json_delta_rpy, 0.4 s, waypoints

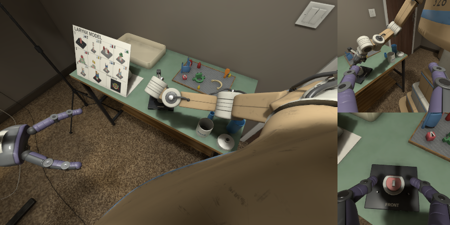R 519 -264 105, 52 -35 -78, -56 -83 -1, 60, tips 0 -39 146, 0 38 146. L 315 91 341, -24 -93 -28, -96 26 -4, 126, tips 0 75 146, 0 -74 147. Base. Camera 76 -36 667, 45 -29 -84, -53 -85 0

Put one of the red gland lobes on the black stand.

{"right": {"position": {"x": -3.0, "y": -6.2, "z": 10.5}, "rotation": {"roll": -0.1, "pitch": 0.1, "yaw": -0.1}, "grip": 0.43, "thumb": {"thumb_x": 0.0, "thumb_y": 2.0, "thumb_z": 0.0}, "index": {"index_x": 0.0, "index_y": -2.0, "index_z": 0.0}}, "left": {"position": {"x": -0.2, "y": -0.1, "z": 0.1}}, "base": {"forward": -0.1, "left": 0.1, "turn_left": 0.0}}
